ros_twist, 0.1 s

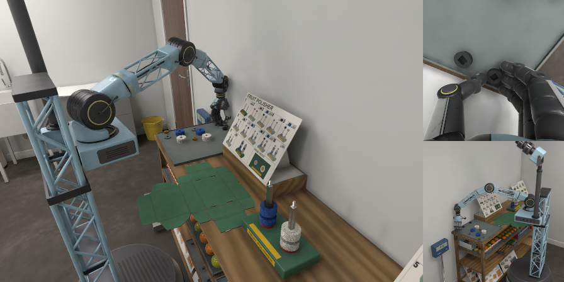R 877 302 32, 0 0 -100, -21 98 0, 29, tips 0 -25 175, 30 23 177, 0 27 178, -30 24 177. Base. Camera -86 -1053 740, 48 75 -45, 83 -56 -5

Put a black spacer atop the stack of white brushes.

twist: {linear: {x: 0.000, y: 0.000, z: 0.030}, angular: {x: 0.00, y: 0.00, z: 0.00}}
gripper: {position: 0.014}
thumb: {thumb_x: 0.000, thumb_y: 0.000, thumb_z: 0.000}
index: {index_x: 0.000, index_y: 0.000, index_z: 0.000}
middle: {middle_x: 0.000, middle_y: -0.009, middle_z: 0.000}
ring: {ring_x: 0.000, ring_y: 0.000, ring_z: 0.000}
cmd_vel: {linear: {x: 0.000, y: 0.000}, angular: {z: 0.00}}
